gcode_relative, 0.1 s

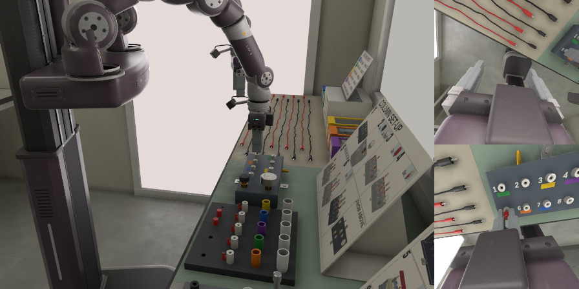R 478 -5 856, 0 0 -100, -28 -96 0, 11. L 444 220 983, 0 0 -100, 0 -100 0, 94. Base. Camera 294 -1039 1297, 5 92 -38, 100 -6 -1

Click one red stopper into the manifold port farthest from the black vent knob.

T1 G91 G1 X0.2 Y0.0 Z-5.1 A0.0 B0.0 C0.0 S0.0
